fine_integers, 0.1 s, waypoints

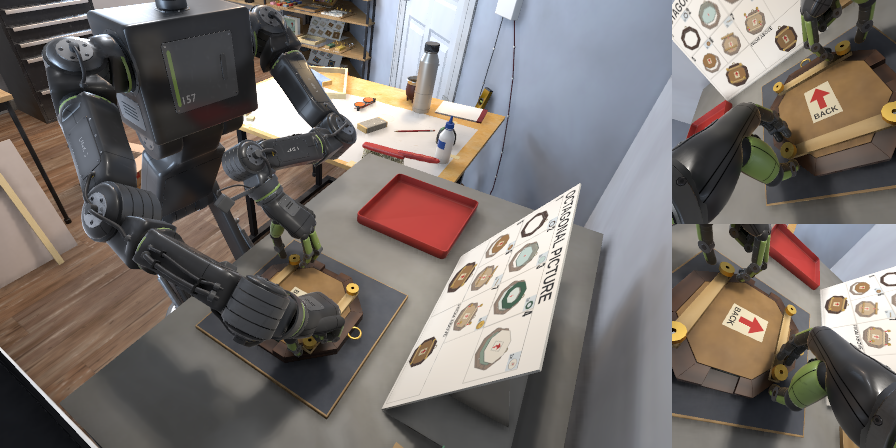R 599 -183 52, -1 0 -100, 2 100 0, 37, tips 15 21 124, 24 72 125, 6 72 125, -10 41 59, -21 40 54. L 437 -65 55, 1 -1 -100, -94 -34 0, 34, tips 15 -22 124, 24 -70 125, 6 -72 125, -10 -42 59, -21 -40 54. Base. Camera 876 -457 632, -50 59 -64, 75 67 4
59926,-18274,5184,-352,-31348,19,3658,1456,2055,12395,2430,7194,12502,612,7232,12519,-1015,4144,5880,-2142,3972,5381,43696,-6473,5514,25731,-17991,117,3443,1487,-2165,12403,2390,-7037,12500,644,-7179,12477,-1002,-4196,5883,-2133,-4012,5385,0,0,0

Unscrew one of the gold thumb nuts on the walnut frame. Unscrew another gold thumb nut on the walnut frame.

59914,-18363,5327,-7913,-30309,15,3574,1543,2097,12445,2419,7228,12553,612,7182,12523,-1017,4100,6339,-2134,3977,5809,43588,-6386,5736,20108,-24164,105,3644,1503,-2167,12427,2392,-6999,12508,645,-7185,12534,-1005,-4024,6443,-2147,-3960,5806,27,2,-2
